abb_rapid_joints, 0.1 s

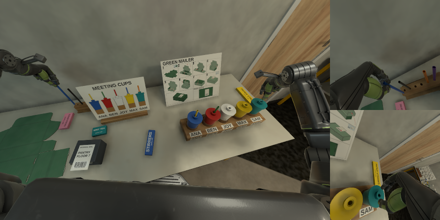R joints 39 53 -17 88 31 -86 23, 535 -506 200, -10 -18 -98, 92 -39 -2, 27, tips 15 26 124, 24 67 126, 6 68 125, -10 40 66, -21 39 59. L joints 84 77 -81 69 76 -56 18, 525 613 240, 1 1 -100, -92 -39 -1, 0, tips 15 -37 124, 23 -52 125, 6 -53 124, -10 -40 61, -21 -40 55. Torso joints 473. Base. Head 3 54. Camera 97 4 632, 59 3 -81, 5 -100 0
T_ROB_R: MoveAbsJ [38.7,52.8,-16.6,87.6,31.1,-86.4,22.9], vmax, fine, tool0;
T_ROB_R: g_MoveTo 26.8;
T_ROB_R: Set_thumb [14.7,25.7,124.4];
T_ROB_R: Set_index [23.8,66.8,125.7];
T_ROB_R: Set_middle [6.0,68.2,125.3];
T_ROB_R: Set_ring [-10.0,40.3,66.1];
T_ROB_R: Set_little [-21.1,39.1,59.4];
T_ROB_L: MoveAbsJ [83.6,76.9,-80.6,69.1,76.2,-56.2,18.4], vmax, fine, tool0;
T_ROB_L: g_MoveTo 0.3;
T_ROB_L: Set_thumb [15.1,-36.9,123.8];
T_ROB_L: Set_index [23.4,-51.7,125.3];
T_ROB_L: Set_middle [5.8,-52.8,124.4];
T_ROB_L: Set_ring [-9.5,-40.2,60.8];
T_ROB_L: Set_little [-20.7,-39.9,55.4];
Set_torso [472.7];
Set_base [0.0,0.0,0.0];
Set_head [2.9,53.9];

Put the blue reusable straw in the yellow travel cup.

T_ROB_R: MoveAbsJ [41.5,51.6,-16.0,94.5,31.8,-96.3,28.3], vmax, fine, tool0;
T_ROB_R: g_MoveTo 20.5;
T_ROB_R: Set_thumb [15.6,28.3,123.9];
T_ROB_R: Set_index [23.8,64.7,125.2];
T_ROB_R: Set_middle [6.0,67.2,124.8];
T_ROB_R: Set_ring [-10.0,40.3,65.1];
T_ROB_R: Set_little [-21.0,39.1,58.4];
T_ROB_L: MoveAbsJ [87.5,79.4,-77.4,73.9,78.4,-63.8,13.0], vmax, fine, tool0;
T_ROB_L: g_MoveTo 0.0;
T_ROB_L: Set_thumb [15.2,-40.5,122.8];
T_ROB_L: Set_index [22.7,-49.0,124.3];
T_ROB_L: Set_middle [5.8,-51.5,123.9];
T_ROB_L: Set_ring [-9.5,-41.1,59.8];
T_ROB_L: Set_little [-20.7,-40.2,54.3];
